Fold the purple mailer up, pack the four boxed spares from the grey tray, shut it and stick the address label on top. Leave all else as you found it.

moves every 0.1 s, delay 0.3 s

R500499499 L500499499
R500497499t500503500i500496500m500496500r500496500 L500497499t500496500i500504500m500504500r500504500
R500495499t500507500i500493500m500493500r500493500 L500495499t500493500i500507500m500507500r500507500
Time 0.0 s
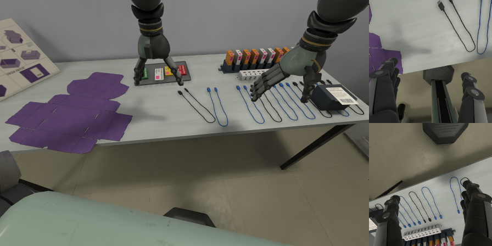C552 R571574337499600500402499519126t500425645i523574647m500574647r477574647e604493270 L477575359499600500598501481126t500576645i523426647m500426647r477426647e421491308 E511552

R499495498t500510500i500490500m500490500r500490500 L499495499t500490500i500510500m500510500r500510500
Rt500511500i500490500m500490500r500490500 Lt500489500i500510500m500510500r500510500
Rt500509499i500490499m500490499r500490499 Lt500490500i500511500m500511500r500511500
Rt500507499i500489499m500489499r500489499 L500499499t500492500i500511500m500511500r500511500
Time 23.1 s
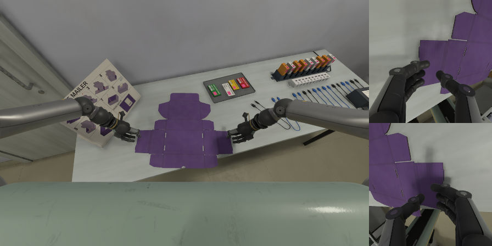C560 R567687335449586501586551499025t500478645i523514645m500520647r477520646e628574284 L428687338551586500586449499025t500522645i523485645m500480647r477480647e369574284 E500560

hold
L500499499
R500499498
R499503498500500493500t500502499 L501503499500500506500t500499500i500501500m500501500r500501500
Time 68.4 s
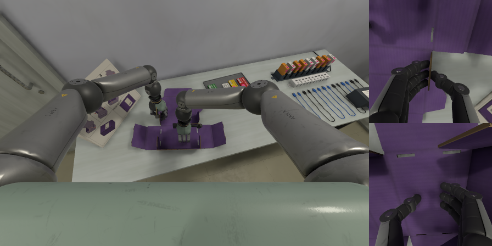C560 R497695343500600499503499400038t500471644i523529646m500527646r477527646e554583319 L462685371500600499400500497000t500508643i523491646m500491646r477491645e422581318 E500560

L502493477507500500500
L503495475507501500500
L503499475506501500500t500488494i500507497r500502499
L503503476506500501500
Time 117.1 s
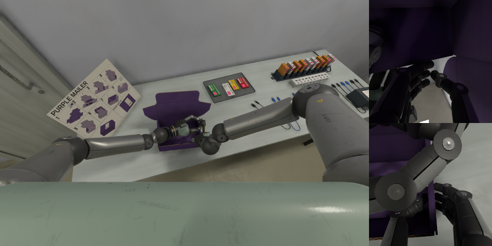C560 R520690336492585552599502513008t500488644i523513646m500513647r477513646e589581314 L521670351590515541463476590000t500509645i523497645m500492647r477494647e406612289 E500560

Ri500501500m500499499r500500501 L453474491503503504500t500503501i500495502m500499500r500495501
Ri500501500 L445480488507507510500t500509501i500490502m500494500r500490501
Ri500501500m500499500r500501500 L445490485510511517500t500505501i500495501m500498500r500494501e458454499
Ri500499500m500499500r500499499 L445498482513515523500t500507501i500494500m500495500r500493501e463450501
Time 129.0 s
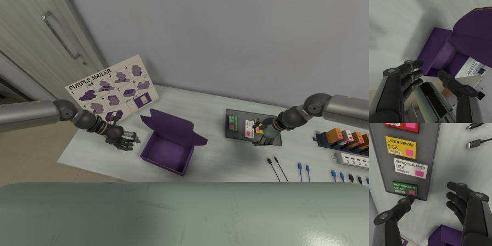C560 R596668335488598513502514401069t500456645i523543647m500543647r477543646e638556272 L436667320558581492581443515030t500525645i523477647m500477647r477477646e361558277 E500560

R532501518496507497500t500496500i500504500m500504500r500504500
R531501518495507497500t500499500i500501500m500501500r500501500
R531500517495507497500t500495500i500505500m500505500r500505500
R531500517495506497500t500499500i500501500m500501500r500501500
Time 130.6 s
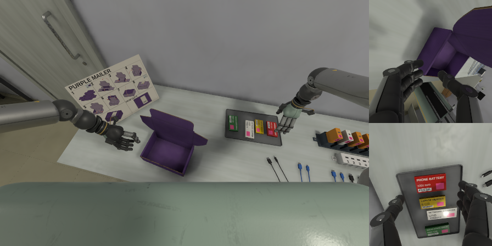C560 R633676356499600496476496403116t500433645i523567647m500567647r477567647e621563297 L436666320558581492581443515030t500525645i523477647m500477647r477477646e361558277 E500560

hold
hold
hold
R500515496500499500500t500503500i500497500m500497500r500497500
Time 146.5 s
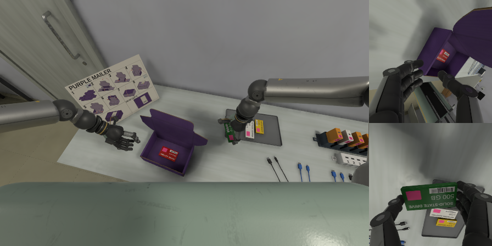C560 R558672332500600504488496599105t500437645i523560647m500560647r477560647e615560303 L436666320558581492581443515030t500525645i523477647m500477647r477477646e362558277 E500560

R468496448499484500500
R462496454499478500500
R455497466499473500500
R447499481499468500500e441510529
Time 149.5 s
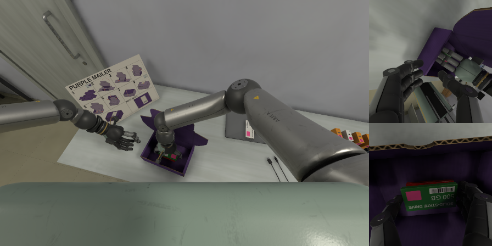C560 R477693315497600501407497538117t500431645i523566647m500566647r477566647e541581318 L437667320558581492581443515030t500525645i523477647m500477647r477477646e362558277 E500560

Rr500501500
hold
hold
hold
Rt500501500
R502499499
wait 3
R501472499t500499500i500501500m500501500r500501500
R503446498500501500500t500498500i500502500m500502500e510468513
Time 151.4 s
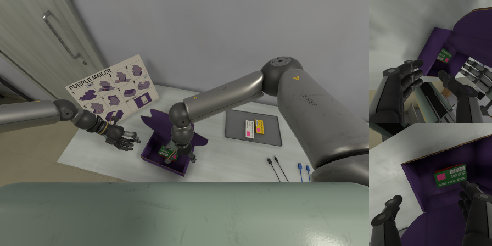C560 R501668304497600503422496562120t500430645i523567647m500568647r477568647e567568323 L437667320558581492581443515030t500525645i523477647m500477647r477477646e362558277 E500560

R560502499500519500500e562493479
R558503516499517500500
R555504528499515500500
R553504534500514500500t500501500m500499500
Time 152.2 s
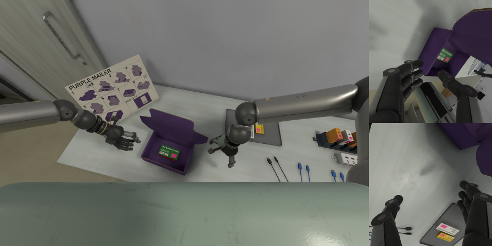C560 R553671315499600503466497594117t500432645i523567647m500566647r477567647e615563303 L436667320558581492581443515030t500525645i523477647m500477647r477477646e361558277 E500560

R551504536501514500500
R553503537501514500500
R551503535500513500500
R552503536500514500500
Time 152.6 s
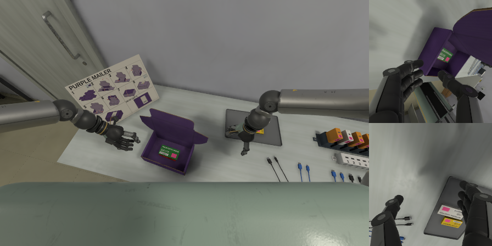C560 R573673329500600504484496599117t500432645i523566647m500566647r477566647e625559293 L436667320558581492581443515030t500525645i523477647m500477647r477477646e362558277 E500560

R551503536501514500500
R551503535501513499500e494501508
R550503535500513499500e489502513
R546502534501513500500e487507516
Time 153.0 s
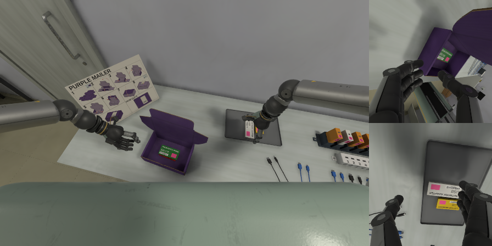C560 R596675345500600504505496600116t500432645i523566647m500566647r477566647e627559290 L436667320558581492581443515030t500525645i523477647m500477647r477477646e361558277 E500560

R528501520501508500500e490504512
R511499507e495502506
R501499499
hold
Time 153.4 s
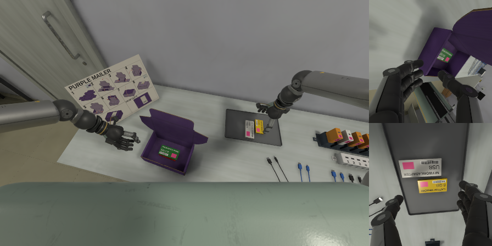C560 R614676359500600503522497598116t500432645i523566647m500566647r477566647e622561295 L436667320558581492581444515030t500525645i523477647m500477647r477477646e361558276 E500560

hold
hold
R499500499
R498500499
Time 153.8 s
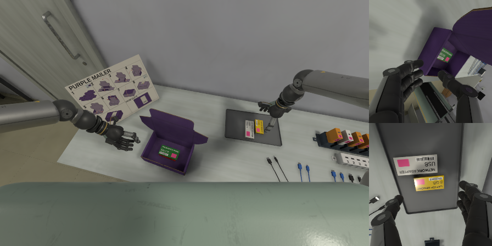C560 R615676359501600504522496598116t500432645i523566647m500566647r477566647e623561295 L436667320558581492581443515030t500525645i523477647m500477647r477477646e361558277 E500560

hold
hold
hold
R500515499t500503500i500497500m500497500r500498500
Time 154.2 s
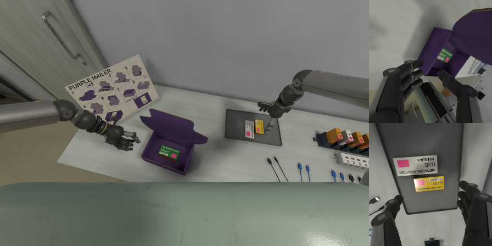C560 R614676359501600504521496598116t500432645i523566647m500566647r477566647e623561295 L436667320558581492581443515030t500525645i523477647m500477647r477477646e361558277 E500560

R499532499t500502501i500499500m500499500r500501500
R499539499t500506502i500498501m500497501r500498501
R499536499500499499500t500502500i500499500m500498500r500499500
R499525498t500503499i500497499m500497499r500497499
R499514498t500501499i500497499m500498499
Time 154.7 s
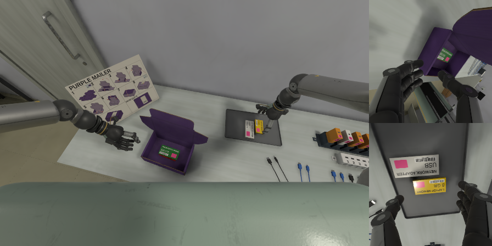C560 R614688359501600504522496598112t500434646i523564647m500564647r477565647e618568298 L436667320558581492581444515030t500525645i523477647m500477647r477477646e361558277 E500560

R500505499t500499500i500501500m500501500r500502500
Rt500505501i500498500m500498500r500498500
Rt500510502i500496501m500495501r500495501
Rt500514502i500493501m500492501r500492501
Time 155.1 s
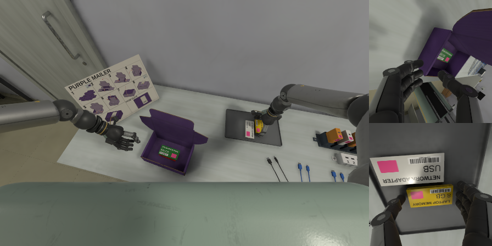C560 R614695359501600503521497598108t500436645i523562647m500562646r477563647e615573300 L436667320558581492581443515030t500525645i523477647m500477647r477477646e362558277 E500560

Ri500494501m500493501r500494501
Rt500513501i500495500
Rt500512501m500497500r500497500
Rt500508500i500499500m500499500r500499500
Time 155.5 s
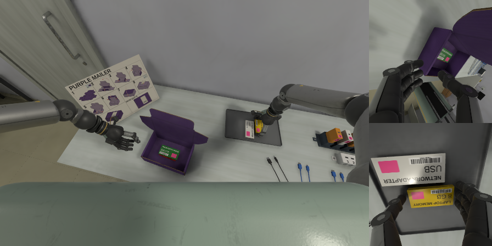C560 R614695358501600502521498598100t500439646i523558647m500557647r477558648e614573300 L436667320558581492581443515030t500525645i523477647m500477647r477477646e362558277 E500560

Rt500511500i500498500m500497500r500497500
hold
Rt500512500i500495500m500494500r500495500
Rt500512500i500495500m500493500r500495500
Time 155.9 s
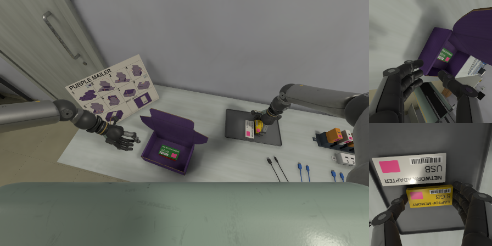C560 R614695358501600502521498598092t500444646i523554647m500554647r477555648e614573301 L436667320558581492581443515030t500525645i523477647m500477647r477477646e362558277 E500560

Rt500512500i500494500m500493500
Rt500513500m500493500r500495500
R501500500t500514500
R501494500i500495500m500493500
R500485500t500514500r500495500
R499464498e515475494
R494449494501499500500e520466490
R479454484500494500500
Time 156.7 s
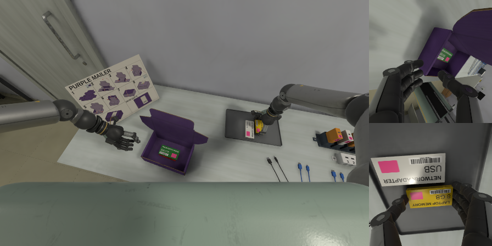C560 R614692358501600503521497598090t500446645i523553647m500553647r477553647e616571299 L436667320558581492581443515030t500525645i523477647m500477647r477477646e361558276 E500560

R463469472500490500500
R454485467500488500500
R451493465499486501500
R450497463499486501500e498498503
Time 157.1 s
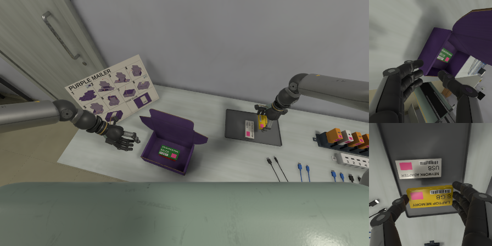C560 R605675352501600504513496599090t500446645i523553647m500553647r477553647e625559292 L436667320558581492581443515030t500525645i523477647m500477647r477477646e361558277 E500560

R450497464499487500500
R450496465500486500500
R451496464500486501500
R451497463499486501500
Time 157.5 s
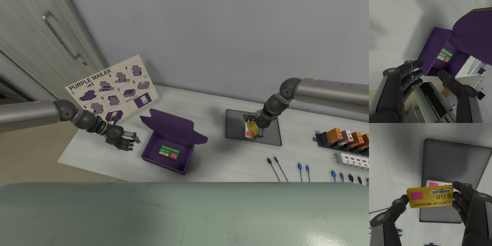C560 R586673339500600504495496600090t500446645i523553647m500553647r477553647e626558292 L436667320558581492581443515030t500525645i523477647m500477647r477477646e361558277 E500560

R450497463499486500500e480506522
R450497464500486500500e474506526
R450496464500486500500e471508527
R450496464499487501500e464510528
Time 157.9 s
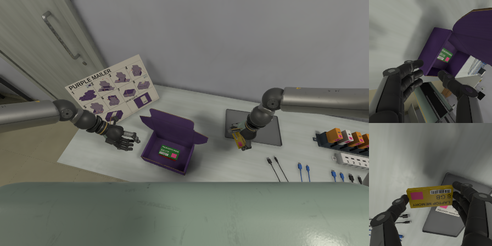C560 R564671323499600504474496596090t500446645i523553647m500553647r477553647e621560298 L436666320558581492581443515030t500525645i523477647m500477647r477477646e361558277 E500560

R450497465499487501500
R448497467500485500500
R447497473500484500500
R445497487500483500500e439508525
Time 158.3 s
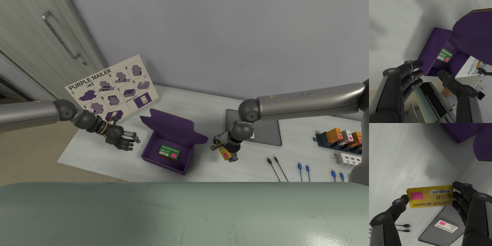C560 R539670306498600503452496588090t500446645i523553647m500553647r477553647e606565310 L436666320558581492581443515030t500525645i523477647m500477647r477477646e362558277 E500560

R442498502500481500500e437502521
R442498514500480500500e442497516
R445498521499481500500
R446498524500481501500
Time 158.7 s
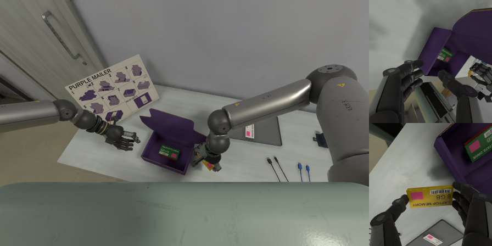C560 R518669300498600503433496574090t500446645i523553647m500553647r477553647e579569321 L436666320558581492581443515030t500525645i523477647m500477647r477477646e362558277 E500560

R447500523500481501500
R450509521500482501500e452501499
R455523519500484500500
R473540512501490500500
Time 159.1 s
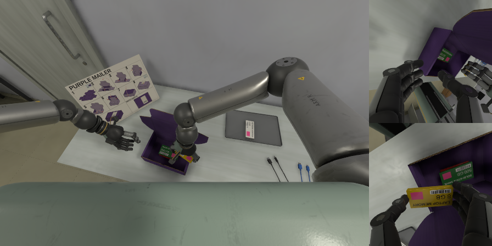C560 R490669310497600501413497549090t500446645i523553647m500553647r477553647e557568324 L437667320558581492581443515030t500525645i523477647m500477647r477477646e362558277 E500560

R490550504501496501500
R501537500
R504517499
R503507499
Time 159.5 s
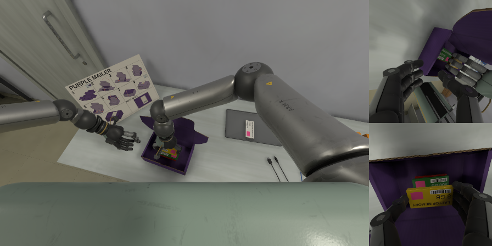C560 R477685316498600500406498534090t500446645i523553647m500553647r477553647e543576320 L437667320558581492581443515030t500525645i523477647m500477647r477477646e363558277 E500560

R501503498t500510501i500495500m500494500r500495500
Rt500503500i500498500m500498500r500498500
R501501499t500499500i500501500m500501500r500501500
hold
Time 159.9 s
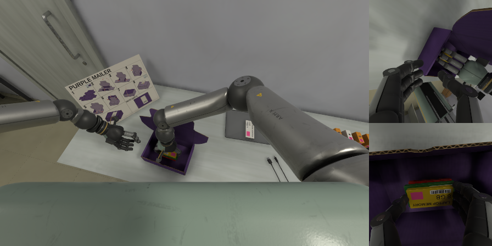C560 R477690316497600501406497534090t500446645i523553647m500553647r477553647e542579319 L437666320558581492581443515030t500525645i523477647m500477647r477477646e362558277 E500560

Rt500499500i500501500m500501500r500501500
Ri500501500m500501500r500501500
Rt500497500i500504500m500503500r500503500
Rt500495500i500505500m500504500r500505500
Rt500495500i500504500r500504500
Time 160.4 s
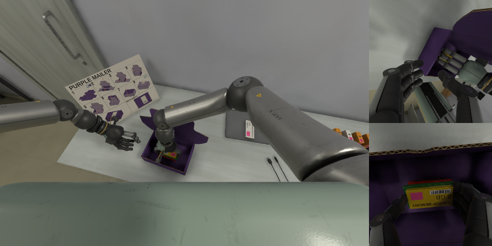C560 R477690316497600501406497534095t500443645i523556647m500556647r477556647e542579319 L437667320558581492581443515030t500525645i523477647m500477647r477477646e362558277 E500560

Rt500495500r500501500
Rt500496500r500499500
hold
hold
Rt500501500
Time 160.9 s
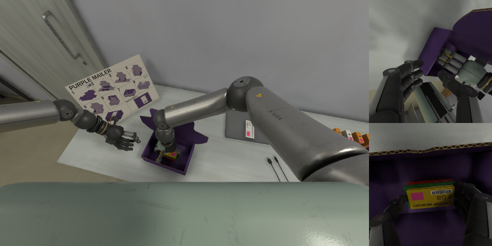C560 R477690316497600501406497534103t500438645i523559647m500558647r477558647e542579319 L437667320558581492581443515030t500525645i523477647m500477647r477477646e362558277 E500560

Rr500501500
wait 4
R502499499
hold
hold
hold
R501472499t500499501i500502500m500502500r500502500e502481507
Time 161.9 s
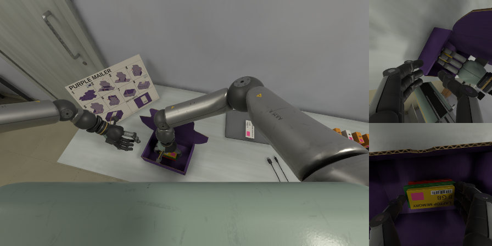C560 R478690316497600501406497534102t500438644i523559647m500558647r477559647e543579319 L437667320558581492581443515030t500525645i523477647m500477647r477477646e362558277 E500560

R505446497e509467512
R521447491e524468512
R539461482t500502500i500499500m500499500r500499500e536477509
R551480477500499500500t500504500i500499500r500499500e545487505
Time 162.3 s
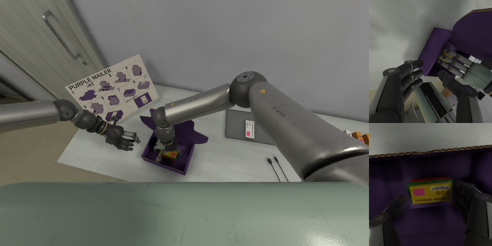C560 R478679316497600501406496534104t500438645i523560647m500560647r477560647e545572322 L437667320558581492581443515030t500525645i523477647m500477647r477477646e362558277 E500560

R558493475t500508500i500497500m500497500r500498500e549495500
R561500473499499499500t500502500i500498500m500498500e551499496
R559501474499498499500i500499500m500499500r500500499e551498493
R560501476t500504500i500498500m500497500r500498500e556497489
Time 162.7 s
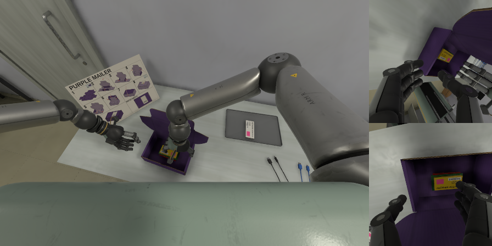C560 R499668307496600502406496533100t500441645i523559647m500559647r477559647e565565324 L437666320558581492581443515030t500525645i523477647m500477647r477477646e362558277 E500560

R562500480500499500500t500500499e561496482
R563500487500498500500t500503500i500496500m500496500r500495500e565492475
R565500494t500502500i500496500m500495500
R563500503499498500500i500496500r500496500
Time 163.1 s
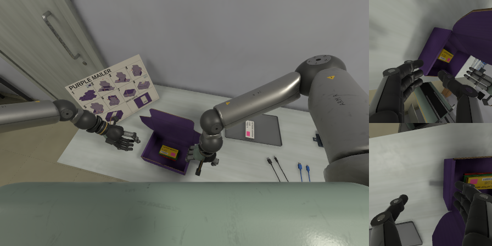C560 R525669297496600501405496531095t500444645i523557647m500556647r477558647e589564319 L437667320558581492581443515030t500525645i523477647m500477647r477477646e362558277 E500560

R561501511499497500500t500502500i500495500m500495500r500495500e566493447
R555503525t500502500i500495500r500495500e549494452
R550505538500498499500t500503500i500495500m500496500r500495500
R543505547t500503500r500496500
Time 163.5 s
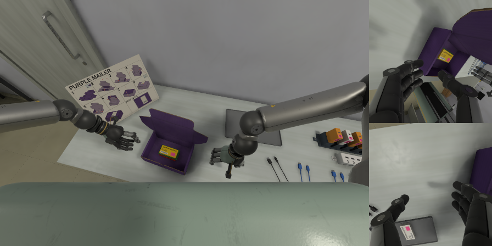C560 R551669298496600501404496528089t500445645i523553647m500551647r477553647e618560300 L436666320558581492581443515030t500525645i523477647m500477647r477477646e361558277 E500560

R539506550t500504500i500496500m500497500r500496500
R539506552501499500500t500504500
R538506552501498500500t500504500i500497500m500497500r500497500e496496506
R538505550t500504500i500498500
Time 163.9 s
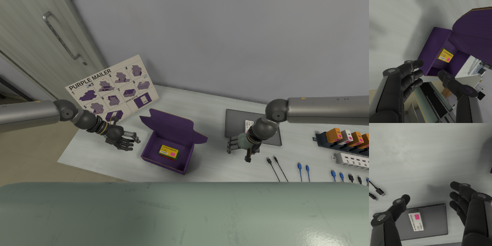C560 R574672321496600500403497526082t500448645i523547647m500547647r477547647e628557290 L436667320558581492581443515030t500525645i523477647m500477647r477477646e362558277 E500560

R538505550500499499500t500504500i500497500m500496500r500497500
R537506550500499499500t500504500m500497500
R534505547501499500500t500499500i500499500m500499500r500499500
R522502529t500503500i500498500m500498500r500498500
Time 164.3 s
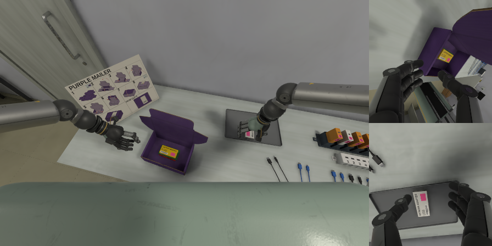C560 R588675341496600500403496524076t500452645i523545647m500545647r477545647e625556293 L436666320558581492581444515030t500525645i523477647m500477647r477477646e361558277 E500560

R508500509t500500499i500499500m500499500r500499500
Rt500501500
Rt500505500i500497500m500497500r500497500
Rt500502500i500499500m500501500r500499500
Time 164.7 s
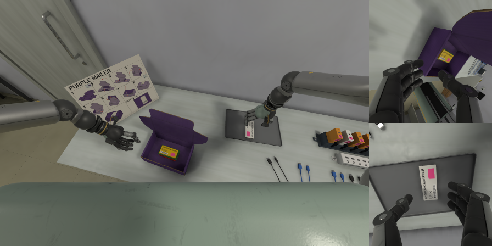C560 R598676354496600500403496523072t500454645i523543647m500543647r477543647e621558297 L436667319558581492581444515030t500525645i523477647m500477647r477477646e361558276 E500560

Rt500501500i500501500m500501500r500501500
R499500499i500501500r500501500
hold
hold
